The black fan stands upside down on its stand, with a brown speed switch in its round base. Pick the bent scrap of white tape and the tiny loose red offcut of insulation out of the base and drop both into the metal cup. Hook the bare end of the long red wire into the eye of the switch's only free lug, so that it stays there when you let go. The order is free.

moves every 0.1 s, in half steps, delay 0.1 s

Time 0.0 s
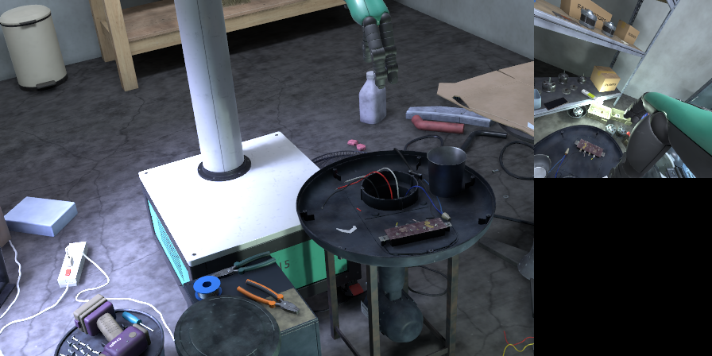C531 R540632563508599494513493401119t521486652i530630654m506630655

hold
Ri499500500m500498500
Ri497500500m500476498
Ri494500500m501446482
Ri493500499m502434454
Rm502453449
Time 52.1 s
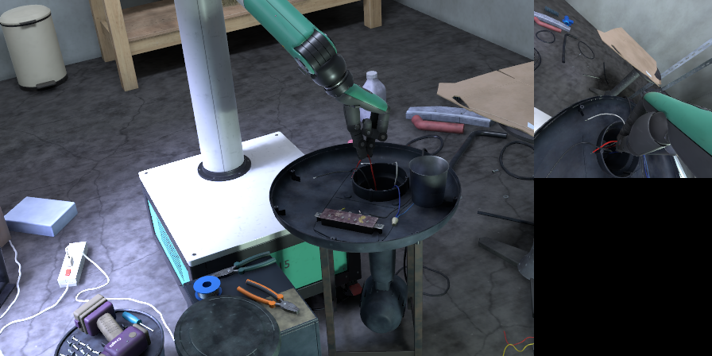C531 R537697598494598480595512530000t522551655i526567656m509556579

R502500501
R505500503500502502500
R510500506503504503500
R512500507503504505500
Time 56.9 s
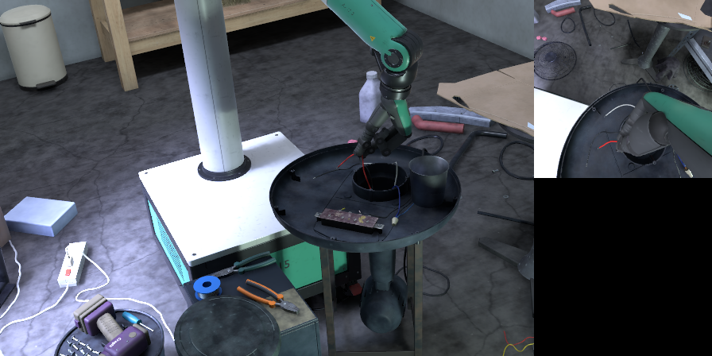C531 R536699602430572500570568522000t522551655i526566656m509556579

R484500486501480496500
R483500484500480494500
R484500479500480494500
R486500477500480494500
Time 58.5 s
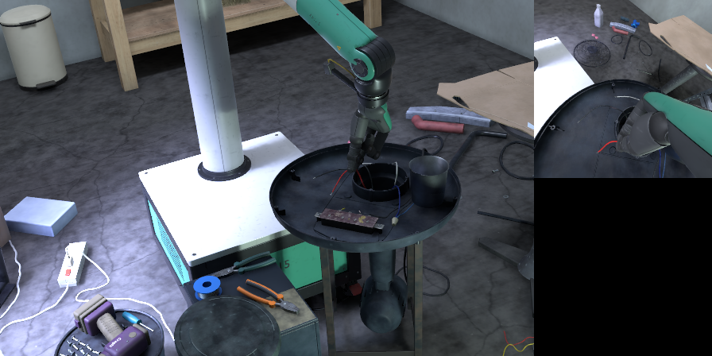C531 R530700589458588476559546566000t522551655i526566656m509556579

hold
hold
hold
R500504500501500498500
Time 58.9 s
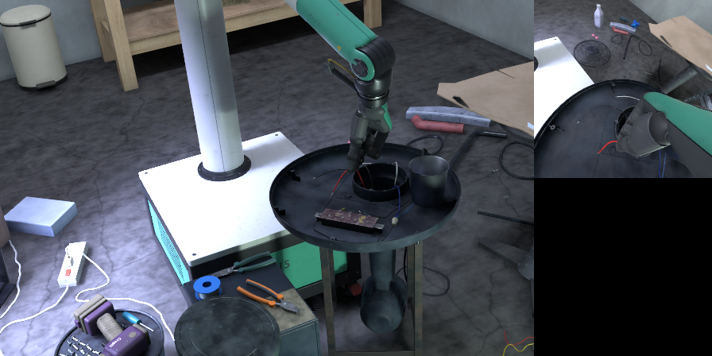C531 R530700589458587476559546566000t522551655i526566656m509556579

R502510501501500496500
R504514501501500496500
R506514500501500496500
R506514500500500494500
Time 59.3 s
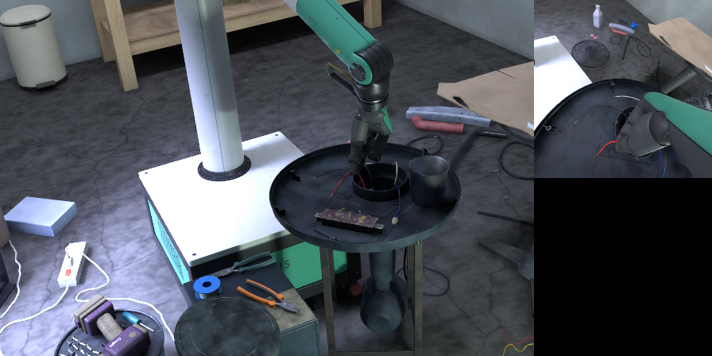C531 R531703589460589477561544566000t522551655i526566656m509556579

R508512500
R508512500500500494500
R508510500500500494500
R506510500500500494500
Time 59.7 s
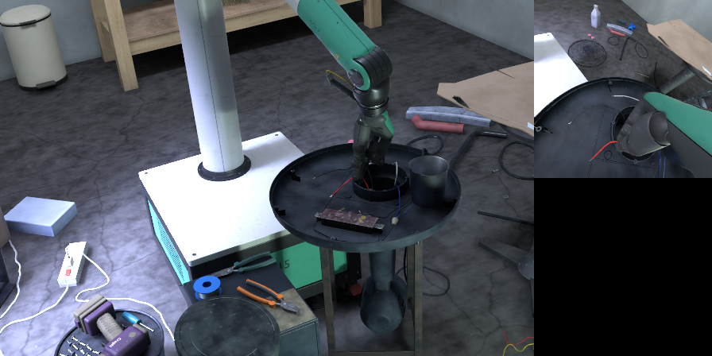C531 R533706589464591477563541566000t522551655i526566656m509556579

R508510500
R506508500499500496500
R504504501499500496500
hold
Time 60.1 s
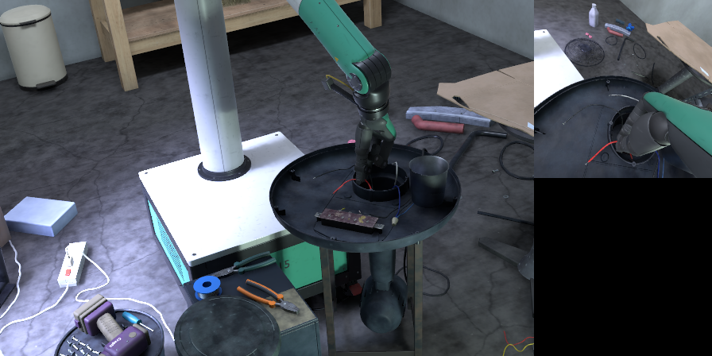C531 R534707589467592477564540566000t522551655i526566656m509556579

hold
hold
hold
hold
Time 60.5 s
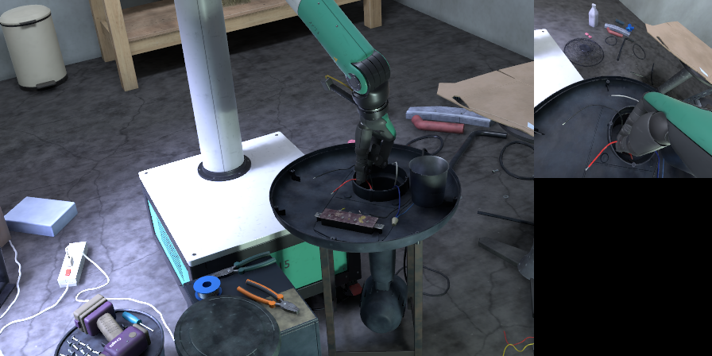C531 R534707589467592477564539566000t522551655i526566656m509556579

hold
hold
R504500501
R508500500
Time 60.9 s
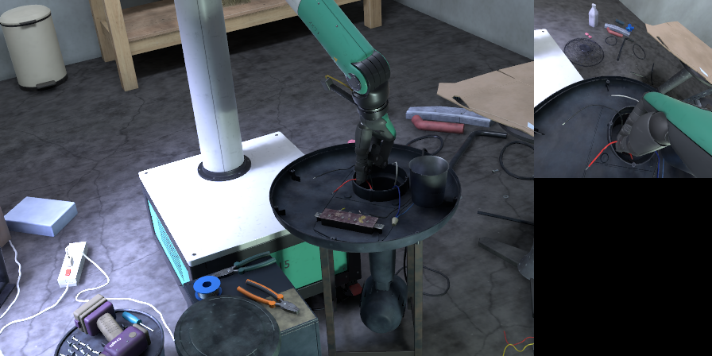C531 R535707589467592477564539566000t522551655i526566656m509556579

R508498500
R508496500
hold
R502500500
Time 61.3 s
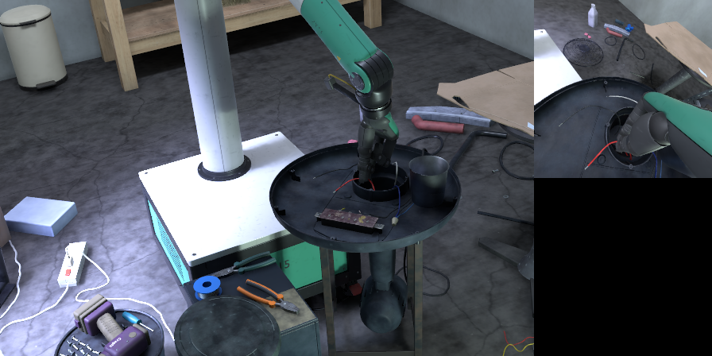C531 R536707589467592477564539566000t522551655i526566656m509556579

hold
hold
hold
Rt500510496i501490497m500499503
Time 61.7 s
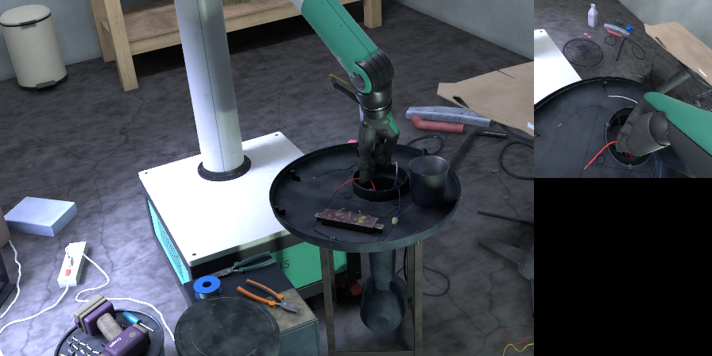C531 R536707589467592477564539566000t522551655i526566656m509556579

Rt499498498i499500498m500498509
Rt499491499i498507499m500501510
Rt500492499i499510500m500499510
Rt501492500i499508500m500500507
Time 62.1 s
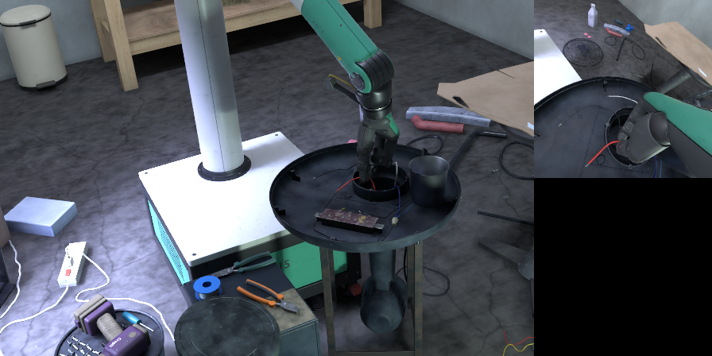C531 R536707589467592477564539566000t521545653i524572655m509555589

Rt500497500i499503500m500499504
hold
Rt500501500i500499500
hold
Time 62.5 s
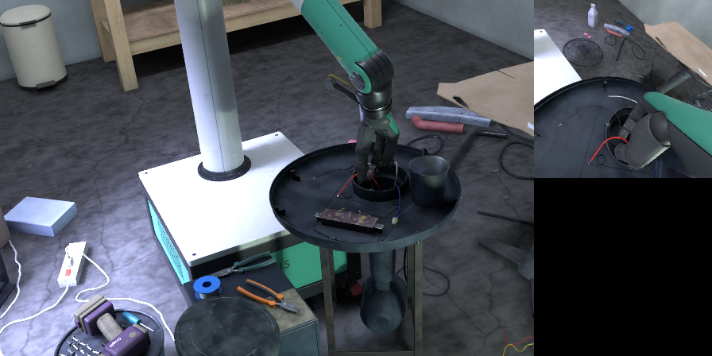C531 R536707589467592477564539566003t521541653i524575655m509554593

hold
hold
hold
R500496500
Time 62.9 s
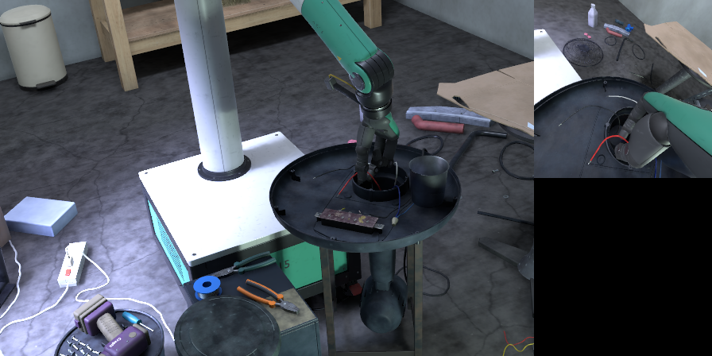C531 R536707589467592477564539566002t522542653i524574655m509554593

R500490500
R500486500
R500482500
R498478500
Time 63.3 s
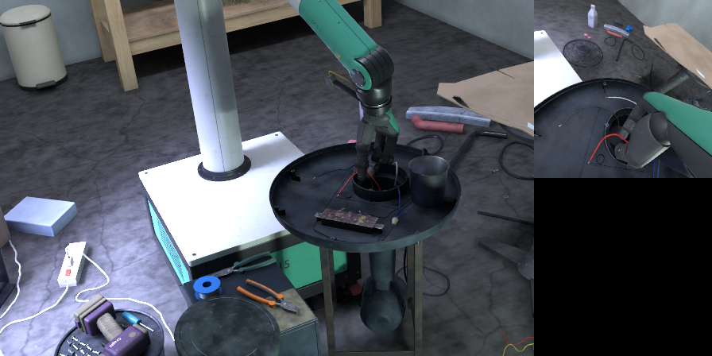C531 R536704589468592477564539566002t522542653i524574655m509554593

R500476498
R500478500
R500482500
R500490500
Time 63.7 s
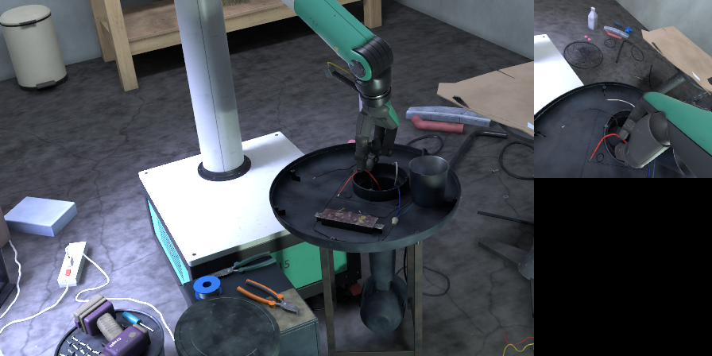C531 R536700589468592477564539566002t522542653i524574655m509554593

hold
hold
hold
hold
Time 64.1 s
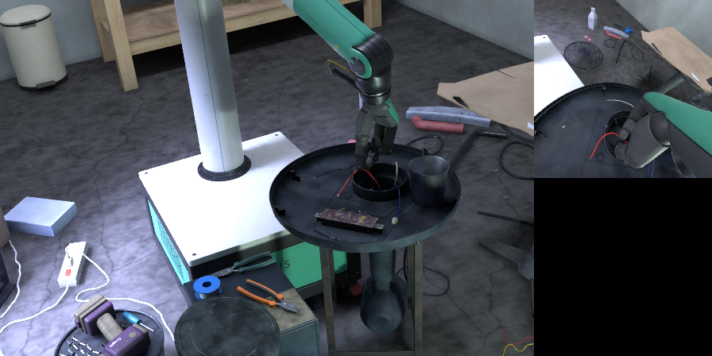C531 R536699589467592477564539566002t522542653i524574655m509554593

hold
hold
hold
hold
